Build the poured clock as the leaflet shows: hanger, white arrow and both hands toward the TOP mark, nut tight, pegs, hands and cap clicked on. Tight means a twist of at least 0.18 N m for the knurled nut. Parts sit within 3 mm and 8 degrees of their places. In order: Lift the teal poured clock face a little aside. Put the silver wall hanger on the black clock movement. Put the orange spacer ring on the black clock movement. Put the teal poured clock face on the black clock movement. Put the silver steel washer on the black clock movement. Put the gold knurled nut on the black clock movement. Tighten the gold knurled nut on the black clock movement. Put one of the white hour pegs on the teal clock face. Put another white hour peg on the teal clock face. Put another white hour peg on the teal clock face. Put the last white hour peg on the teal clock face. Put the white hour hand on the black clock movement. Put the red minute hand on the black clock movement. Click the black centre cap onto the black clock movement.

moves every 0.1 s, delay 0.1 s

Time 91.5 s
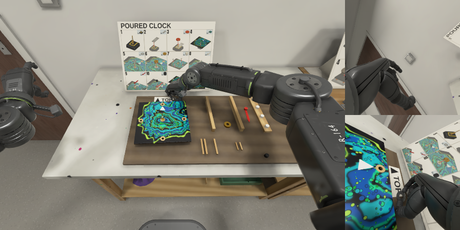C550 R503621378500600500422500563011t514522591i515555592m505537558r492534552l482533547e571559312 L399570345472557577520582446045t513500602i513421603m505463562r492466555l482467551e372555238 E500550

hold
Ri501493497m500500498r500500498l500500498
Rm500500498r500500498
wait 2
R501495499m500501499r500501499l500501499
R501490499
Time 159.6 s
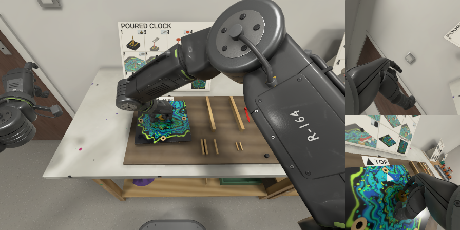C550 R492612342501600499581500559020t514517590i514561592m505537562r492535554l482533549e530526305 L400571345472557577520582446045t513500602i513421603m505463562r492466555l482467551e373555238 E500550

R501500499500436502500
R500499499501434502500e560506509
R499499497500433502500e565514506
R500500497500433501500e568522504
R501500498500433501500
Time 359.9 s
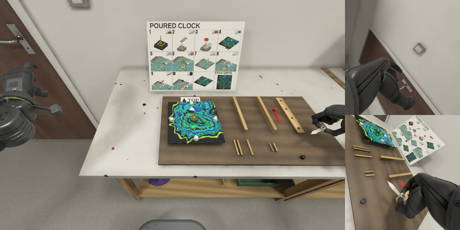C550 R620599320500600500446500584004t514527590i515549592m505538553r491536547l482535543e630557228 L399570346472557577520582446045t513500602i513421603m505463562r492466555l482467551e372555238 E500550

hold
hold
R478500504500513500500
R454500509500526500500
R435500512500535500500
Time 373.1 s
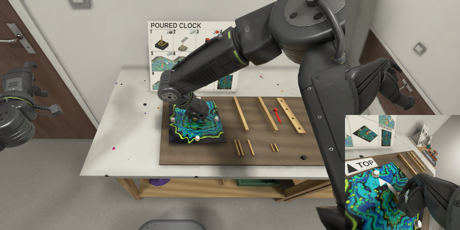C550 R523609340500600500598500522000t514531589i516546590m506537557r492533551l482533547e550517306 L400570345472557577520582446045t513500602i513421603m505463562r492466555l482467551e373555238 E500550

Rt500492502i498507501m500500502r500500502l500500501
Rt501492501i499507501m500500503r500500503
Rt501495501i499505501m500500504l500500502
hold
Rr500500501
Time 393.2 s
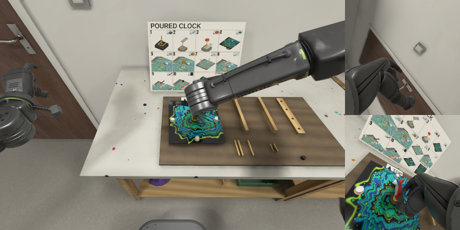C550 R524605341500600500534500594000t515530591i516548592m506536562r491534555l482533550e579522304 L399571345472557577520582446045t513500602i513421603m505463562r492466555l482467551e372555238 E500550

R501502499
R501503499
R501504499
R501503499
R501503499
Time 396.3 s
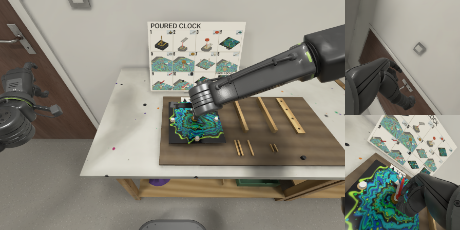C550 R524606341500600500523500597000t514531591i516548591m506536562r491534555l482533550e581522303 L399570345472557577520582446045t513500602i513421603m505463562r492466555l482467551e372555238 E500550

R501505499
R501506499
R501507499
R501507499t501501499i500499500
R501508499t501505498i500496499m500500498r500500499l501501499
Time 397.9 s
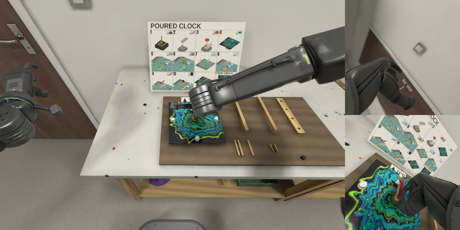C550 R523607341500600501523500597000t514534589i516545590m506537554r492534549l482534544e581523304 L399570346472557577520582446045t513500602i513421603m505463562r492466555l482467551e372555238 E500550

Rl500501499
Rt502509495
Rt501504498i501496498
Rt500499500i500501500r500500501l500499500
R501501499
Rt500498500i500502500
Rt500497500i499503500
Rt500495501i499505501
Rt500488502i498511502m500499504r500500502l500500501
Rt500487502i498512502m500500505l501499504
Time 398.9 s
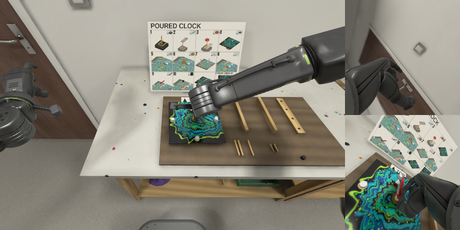C550 R523607341500600500523500597000t514530588i516548589m506537553r492535548l481534543e581523304 L399570345472557577520582446045t513500602i513421603m505463562r492466555l482467551e372555238 E500550

Rt500487502i498512502m499500506r500499505
Rt500496501i499503501m499500505
Rt500501500i500499500m500500504r500499504
R501499499t500503500m500500503r500500502l500500501
R502490499m500500502r500500502l500500501
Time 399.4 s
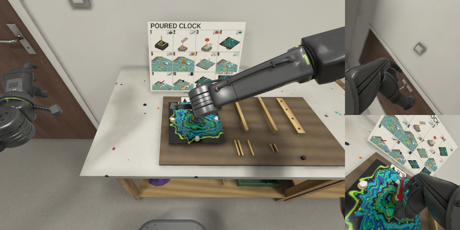C550 R523607341500600500523500597016t514519591i514559592m505537561r492534554l482533547e581523304 L399570345472557577520582446045t513500602i513421603m505463562r492466555l482467551e372555238 E500550

R504479498500499500500l500500501
R519476492500496500500t500501500l500500501
R538481485499493500500l500500501
R555490478499490500500l500500501e565506461
R563498474500489500500l500500501e578526452
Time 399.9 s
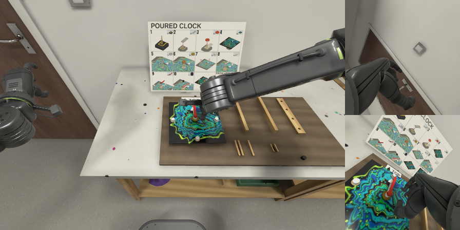C550 R533600338500600500517500599013t514521591i514558591m505537562r492534556l482533549e594520296 L399571345472557577520582446045t513500602i513421603m505463562r492466555l482467551e373555238 E500550

R566504472500488500500e582544441
R567507472500488500500e580556428
R567508472500488500500e570561416
R567508472500488500500e555561408
R568508472500488499500e539555403
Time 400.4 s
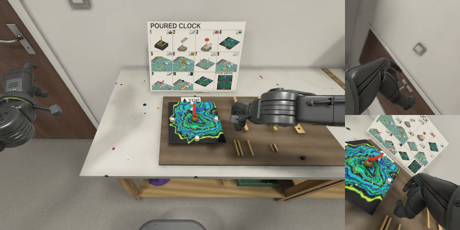C550 R557602328499600500501500600013t514521591i514558591m505537562r492534556l482533550e620537274 L399570345472557577520582446045t513500602i513421603m505463562r492466555l482467551e372555238 E500550

R569508472500488499500e524547402
R569508473500488499500
R568508473500488499500
R567508473500488499500
R567507473500488499500e488525436
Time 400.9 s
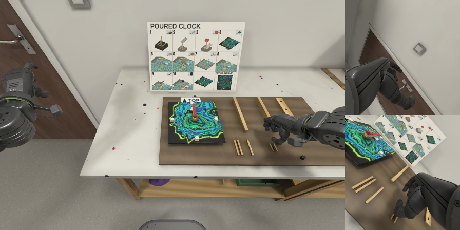C550 R585606317499600500484500599013t514521591i514558591m505537562r492534556l482533550e631556235 L399570346472557577520582446045t513500602i513421603m505463562r492466555l482467551e372555238 E500550

R567507473500488499500e486521446
R567508473500487499500
R554512477500490499500
R535517485500493499500
R518516492
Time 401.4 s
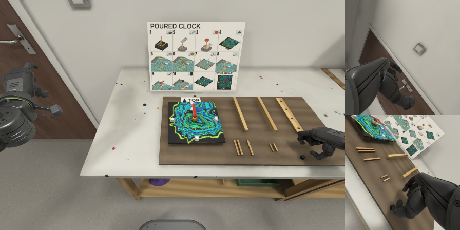C550 R610610308500600500468500595013t514521591i514558591m505537562r492534556l482533550e626564213 L399570346472557577520582446045t513500602i513421603m505463562r492466555l482467551e372555239 E500550

hold
hold
hold
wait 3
R498499499
hold
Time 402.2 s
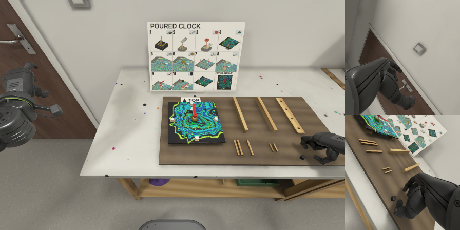C550 R613613306500600500466501594013t514521591i514558591m505537562r492534556l482533550e625564212 L399570346472557577520582446045t513500602i513421603m505463562r492466555l482467551e372555238 E500550

hold
hold
R500500500
R500502500
R499504499
R499505498
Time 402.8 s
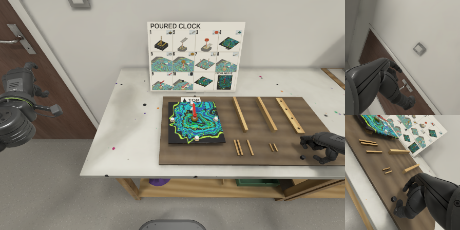C550 R613613306500600500466500594013t514521591i514558591m505537562r492534556l482533550e625564212 L399570346472557577520582446045t513500602i513421603m505463562r492466555l482467551e372555238 E500550

R498506498
R499507499501500501500
R499507499
R500507499
R500507499
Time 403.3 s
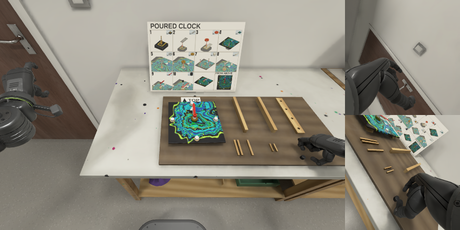C550 R612616306500600500466500594013t514521591i514558591m505537562r492534556l482533550e625564212 L399570346472557577520582446045t513500602i513421603m505463562r492466555l482467551e372555238 E500550

R500507499e500502502
R500507499e500502502
R500507499e500502502
R500507499e500501501
R500507499e500501501
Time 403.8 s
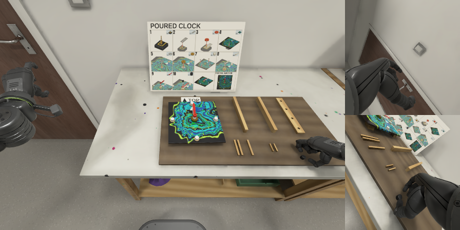C550 R612619306500600500466500594013t514521591i514558591m505537562r492534556l482533550e625565212 L399570346472557577520582446045t513500602i513421603m505463562r492466555l482467551e372555238 E500550

R500506499e500501501
Re500501501
hold
hold
hold
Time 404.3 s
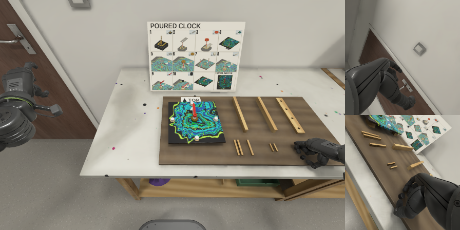C550 R612621306500600500466500594013t514521591i514558591m505537562r492534556l482533550e625565212 L399570346472557577520582446045t513500602i513421603m505463562r492466555l482467551e372555238 E500550

Rt500505500i500495500
hold
hold
Ri500495500
Ri500495500
Rt500501500
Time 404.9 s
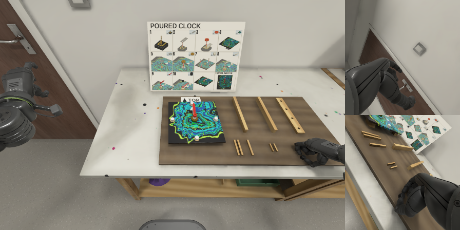C550 R612621306500600500466500594006t514526591i515552592m505537562r492534556l482533550e625565212 L399570346472557577520582446045t513500602i513421603m505463562r492466555l482467551e372555238 E500550

Rt500502500i500495500
Rt500499500i500499500
Rt501501498i501497498m500500499r500500499
Rt501504497i501496497m500500497r500500497l501500498
hold
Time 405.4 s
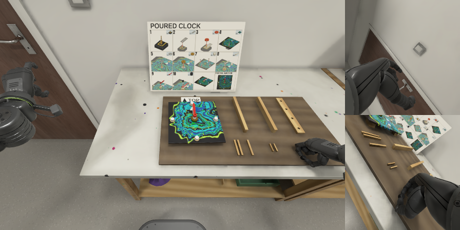C550 R612621306500600500466500594004t515526590i515549591m505537562r492534555l482533549e625565212 L399570346472557577520582446045t513500602i513421603m505463562r492466555l482467551e372555238 E500550

Rt500505498i500495498m500500497
Rt500505499m500500497r500500498l501500498
Rr500500498
Ri501496498m500500497r500500498l500500498
Rr500500498l500500498
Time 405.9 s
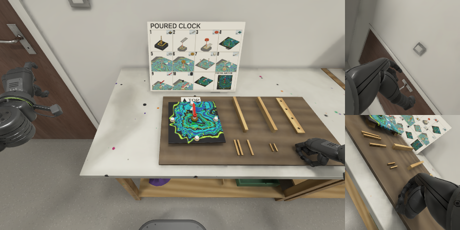C550 R612621306500600500466500594003t514527590i515548591m505537557r492534551l483533546e625565212 L399570346472557577520582446045t513500602i513421603m505463562r492466555l482467551e372555238 E500550

R500498500
R500494500m500500498r500500498l500501498
R499488499
R499479499
R497472500m500501498r500501499l500501499
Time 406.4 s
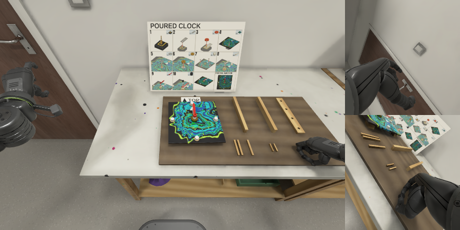C550 R612619306500600500466500594003t514527590i516548591m505537554r492533549l482534544e625565212 L399570346472557577520582446045t513500602i513421603m505463562r492466555l482467551e372555238 E500550

R485469505e502498505
R470471511e505497514
R454477518e509492528
R442484523r499501499e512487539
R435489526e513483550
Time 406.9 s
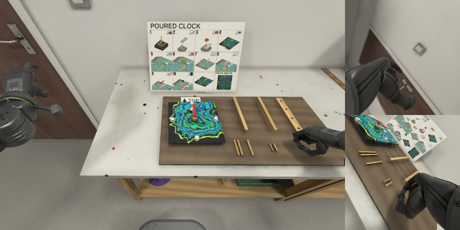C550 R602608310500600500466500594003t514527590i516548591m505538552r492534548l482535543e627564215 L399570346472557577520582446045t513500602i513421603m505463562r492466555l482467551e372555239 E500550

R432491526
R431491526
R431491526
R431491526
R431492526500499500500
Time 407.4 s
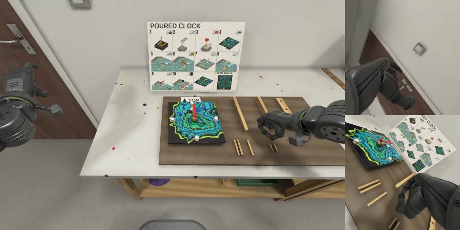C550 R575604322500600500466500594003t514527590i516548591m505538552r491535547l482535543e631554239 L399570346472557577520582446045t513500602i513421603m505463562r492466555l482467551e372555238 E500550

R431492526e477468584
R431492526e469469582
R431492526e461472578
R431492526e456477572
R431494526e450483567
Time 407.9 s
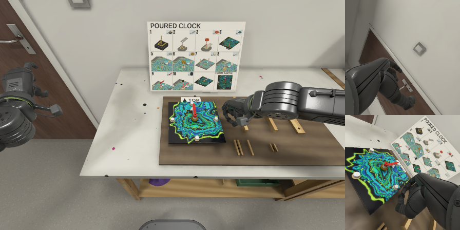C550 R544601334501600499466501594003t514527590i516548591m505538552r491535547l482535543e618540279 L399570345472557577520582446045t513500602i513421603m505463562r492466555l482467551e372555238 E500550

R434497525e446488560
R445503520
R460510514
R478509508
hold
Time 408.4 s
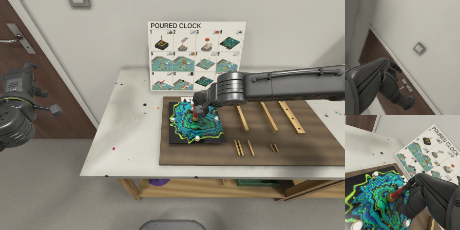C550 R524602341501600499466501594003t514527590i516548591m505538552r491535547l482535543e603537295 L399570345472558577520582446045t513500602i513421603m505463562r492466555l482467551e372555238 E500550

R498502501
hold
hold
Rt502504499r500501499
hold
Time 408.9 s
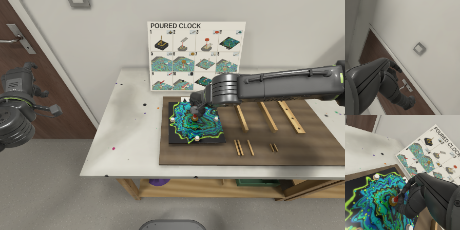C550 R523603342501600500466500594003t514527590i516548591m505538552r491535547l482535543e600538298 L399570345472557577520582446045t513500602i513421603m505463562r492466555l482467551e372555238 E500550

hold
R503499499
hold
hold
hold
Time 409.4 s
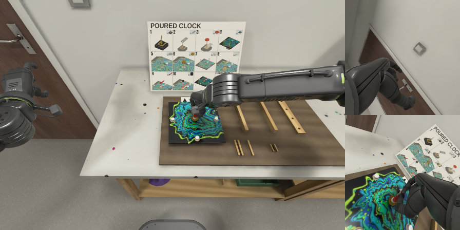C550 R523603342500600500466500594003t515527590i516548591m505538552r491536547l482535543e601538297 L399570345472557577520582446045t513500602i513421603m505463562r492466555l482467551e372555238 E500550

hold
R501501499
R501503499
R502505498
R502505499
R501504499
R501503499
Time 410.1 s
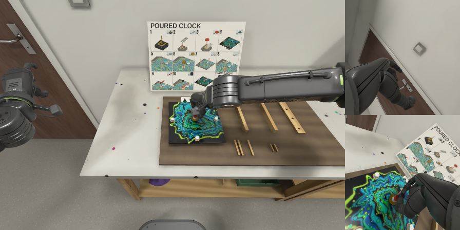C550 R523604342501600500466500594003t516527590i516548591m505538552r491536547l482535543e601539297 L399570345472557577520582446045t513500602i513421603m505463562r492466555l482467551e372555238 E500550

R501503499
R501503499
R501503499t500503499i500497499m500500501
Rm500500502r500500501l500500501
R501502499
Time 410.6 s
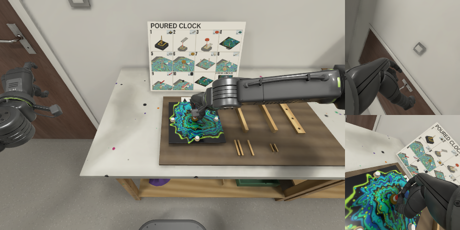C550 R523606342501600500466500594004t516527590i516548591m505538552r491536547l482535543e601540298 L399570345472557577520582446045t513500602i513421603m505463562r492466555l482467551e372555238 E500550

Rr500500502
Ri501496498
R501500499t500504498
Rt500505498i501495498m500500499r500500499
Rl500500499
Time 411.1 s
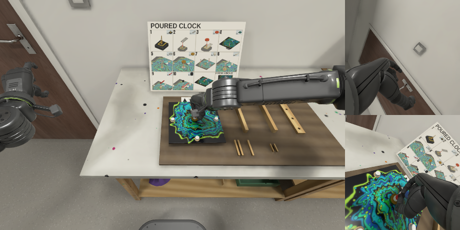C550 R523606342500600500466500594003t515527590i516548591m505538554r491536549l482535544e601540298 L399570345472557577520582446045t513500602i513421603m505463562r492466555l482467551e372555238 E500550

hold
hold
hold
Rt500504499i501496498r500501499
Rt500502499i500498499r500500499
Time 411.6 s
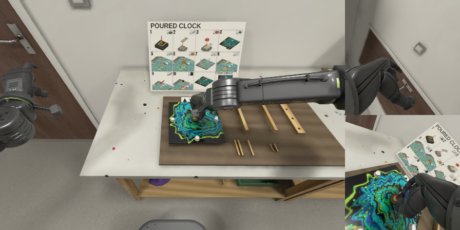C550 R523606342501600500466500594003t515527590i516548591m505538553r492536548l481535543e601540298 L399570345472557577520582446045t513500602i513421603m505463562r492466555l482467551e372555238 E500550

Rt500499500i500501500r500500501
Rr500500501
Rt500498500i500502500
Rt500498500i500502500
Rt500496501i500503500
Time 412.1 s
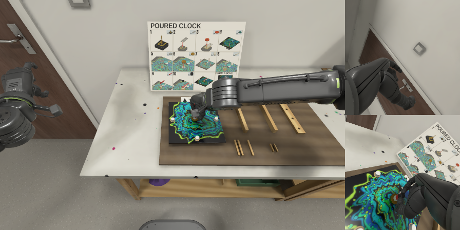C550 R523606342501600500466500594006t515525590i515550591m505538553r492536548l481535543e601540298 L399570345472557577520582446045t513500602i513421603m505463562r492466555l482467551e372555238 E500550

Rt500497500i499504500m500500501r500499501l500500501
Rt499500500i499504500m500499504r500498503
Rm500500505r500500503l501499504
Rm500500505r500500503l501499503
R501498499m500500505r500500503l501498503
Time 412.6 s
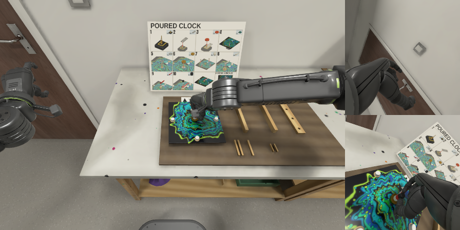C550 R523606342501600500466500594010t514524590i515555591m505537557r492535551l482534545e601540298 L399570345472557577520582446045t513500602i513421603m505463562r492466555l482467551e372555238 E500550

R501496499l500499503
R500494499m500499503
R500493499r500500502
R500492499l500500502
R500492498
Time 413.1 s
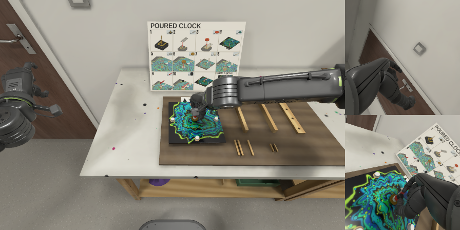C550 R523605342501600500466500594009t514524590i514555592m505536562r492535554l482533549e601540297 L399570345472557577520582446045t513500602i513421603m505463562r492466555l482467551e372555238 E500550

R500493498r500499501
hold
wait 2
Rt500501500i500499500
Rt500505500i500495500
hold
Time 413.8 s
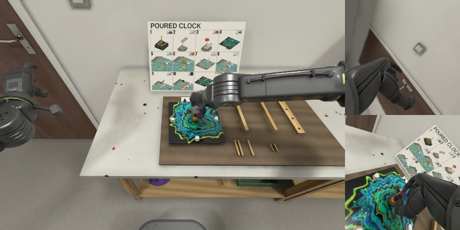C550 R523603342501600500466500594009t514524590i514555592m505536562r492534555l482533550e601538297 L399570345472557577520582446045t513500602i513421603m505463562r492466555l482467551e372555238 E500550

Ri500495500
Ri500495500
Ri500495500
Rt500501500i500495500
Rt500503500i501495499
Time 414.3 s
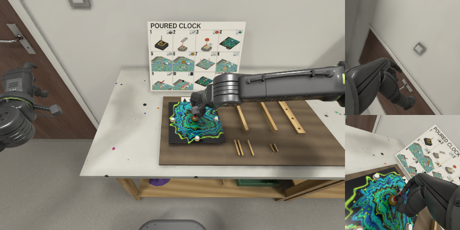C550 R523603342501600500466500594001t514529590i515548592m505536562r492534555l482533550e601538297 L399570345472557577520582446045t513500602i513421603m505463562r492466555l482467551e372555238 E500550

Rt500504500i500495499
Rt500504500i500497499
Rt500504500i500498500
Rt500504500
Rt500504500
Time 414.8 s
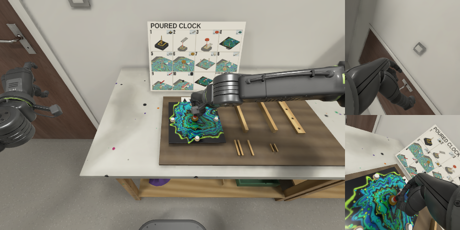C550 R523603342501600500466500594000t514533591i516543592m505536562r492534555l482533550e601538297 L399570345472557577520582446045t513500602i513421603m505463562r492466555l482467551e372555238 E500550

Rt501502498i501497498m500500499r500500499l501500499
Rt501502498i501496498m500500498r500500498l501500498
R501500499m500500497r500500497
R501502499l500500498
R501503499m500500498r500500498l500500498
R501504500m500500498r500501498l500501498
R501504500
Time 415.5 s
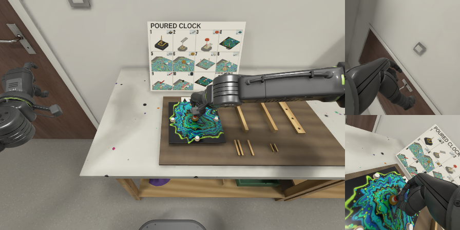C550 R523603342501600500466500594000t514534590i516542592m505536559r492534552l482533547e601539297 L399570345472557577520582446045t513500602i513421603m505463562r492466555l482467551e372555238 E500550

R501504499
R501505499t501507497i501494497
R501506499t502511494i502491494m500501498r500501498l500500499
R501507499t502511495m500500498l500500498
R501509500m500500497r500500498
R501510500m500500498r500500498l500501498
